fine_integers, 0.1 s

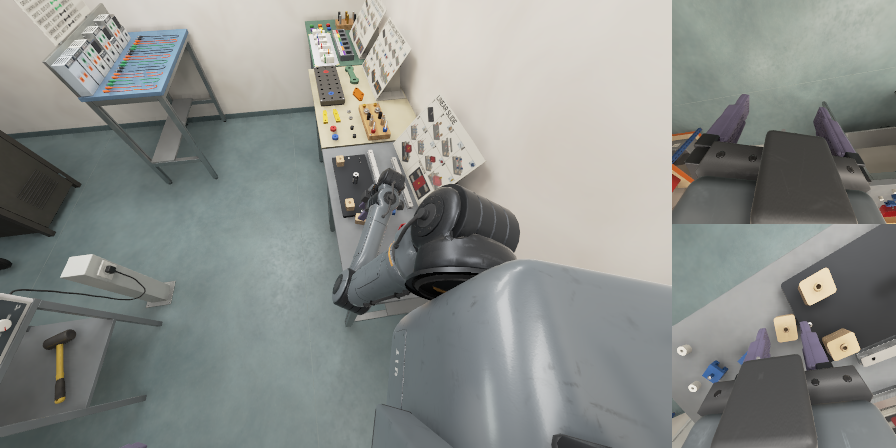R 177 -562 924, 34 2 -94, 6 -100 0, 45. L 579 275 968, 0 0 -100, 0 -100 0, 94. Base. Head -77 60. Camera 175 -65 1674, 11 -49 -87, -98 -22 0
17697,-56213,92395,-30840,-885,-5460,4491,57937,27479,96834,-31416,1,-3,9400,0,0,0,-13501,10504

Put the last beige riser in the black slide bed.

17719,-56310,90495,-30844,-863,-5454,4491,57918,27499,96865,-31416,1,-3,9400,-2,6,0,-13486,10506
